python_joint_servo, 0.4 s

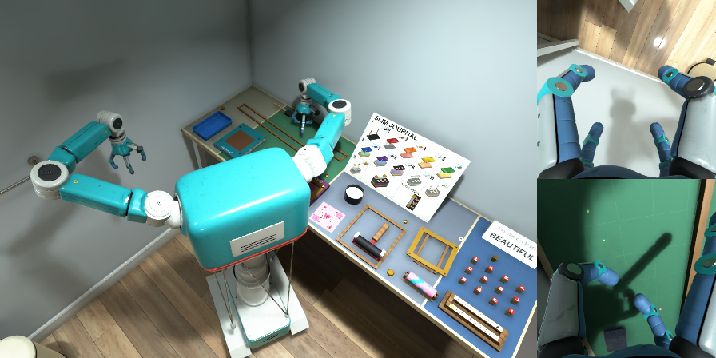R joints 68 70 -71 62 101 -86 -55, 512 -502 31, -12 9 -99, 49 87 2, 28, tips 0 -21 111, 96 0 108, 0 20 111, -96 0 108. L joints 112 87 -96 114 -67 86 -134, 404 344 208, -1 0 -100, -100 0 1, 93, tips 0 53 123, 53 0 124, 0 -53 123, -54 0 123. Torso joints 369. Base. Camera -639 176 1194, 58 -24 -77, -39 -92 -1
right.servo_j([1.195, 1.223, -1.242, 1.082, 1.757, -1.504, -0.967])
right.gripper.move(0.028)
right.move_thumb(0.000, -0.021, 0.111)
right.move_index(0.096, 0.000, 0.108)
right.move_middle(0.000, 0.020, 0.111)
right.move_ring(-0.096, 0.000, 0.108)
left.servo_j([1.954, 1.522, -1.680, 1.991, -1.172, 1.499, -2.345])
left.gripper.move(0.093)
left.move_thumb(0.000, 0.053, 0.123)
left.move_index(0.053, 0.000, 0.124)
left.move_middle(0.000, -0.053, 0.123)
left.move_ring(-0.054, 0.000, 0.123)
torso.move(0.369)
base.move(0.000, 0.000, 0.000)

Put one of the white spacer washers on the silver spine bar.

right.servo_j([1.130, 1.311, -1.229, 1.231, 1.781, -1.469, -0.785])
right.move_index(0.097, 0.000, 0.108)
right.move_middle(0.000, 0.020, 0.112)
left.move_thumb(0.000, 0.054, 0.123)
left.move_index(0.054, 0.000, 0.124)
